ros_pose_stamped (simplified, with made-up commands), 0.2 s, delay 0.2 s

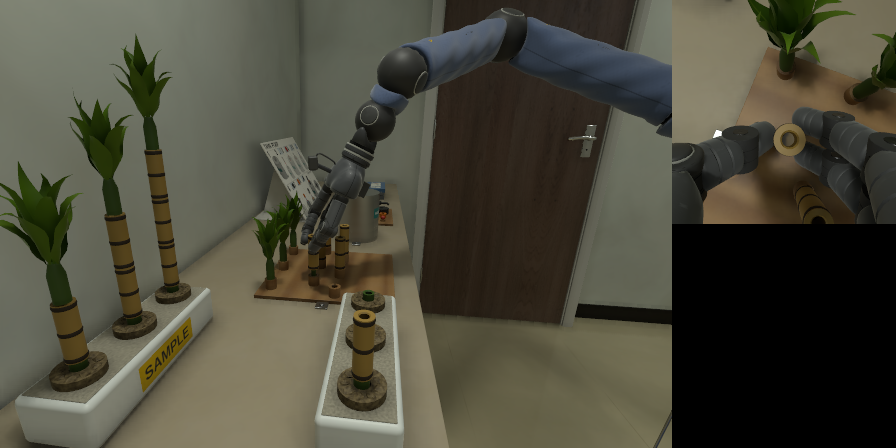R 942 -80 105, 42 14 -90, 33 -95 0, 12, tips 0 -17 176, 15 15 178, -15 19 178. Base. Camera 796 566 344, 15 -94 -29, -99 -16 1
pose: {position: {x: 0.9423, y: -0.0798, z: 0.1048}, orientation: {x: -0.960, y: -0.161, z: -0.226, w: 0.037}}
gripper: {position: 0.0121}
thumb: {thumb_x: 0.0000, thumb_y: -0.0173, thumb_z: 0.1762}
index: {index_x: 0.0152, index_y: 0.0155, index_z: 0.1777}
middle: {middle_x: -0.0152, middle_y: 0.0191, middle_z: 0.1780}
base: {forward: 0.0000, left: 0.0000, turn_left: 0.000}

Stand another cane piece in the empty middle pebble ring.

pose: {position: {x: 0.9217, y: -0.0485, z: 0.1698}, orientation: {x: -0.960, y: -0.161, z: -0.225, w: 0.037}}
gripper: {position: 0.0000}
thumb: {thumb_x: 0.0000, thumb_y: -0.0102, thumb_z: 0.1742}
index: {index_x: 0.0152, index_y: 0.0109, index_z: 0.1758}
middle: {middle_x: -0.0152, middle_y: 0.0122, middle_z: 0.1761}
